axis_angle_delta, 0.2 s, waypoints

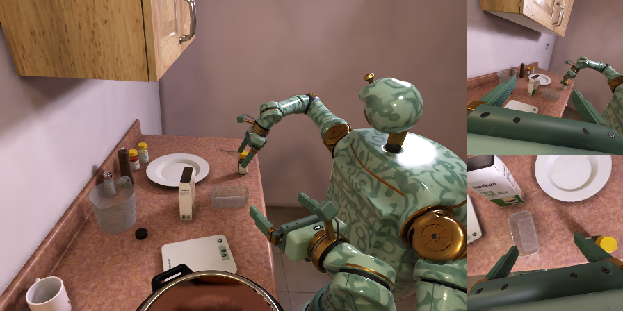R 374 -380 170, 44 -2 -90, -5 -100 0, 110. L 396 164 366, 33 -94 -7, -95 -32 -2, 110. Camera 569 606 737, -14 -86 -49, -99 13 5

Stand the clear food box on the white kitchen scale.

right position: 1.6 3.1 -3.7; rotation: 0.06 -0.30 0.95 1.6
left position: 0.0 0.0 0.0; rotation: -0.61 -0.51 -0.61 0.1
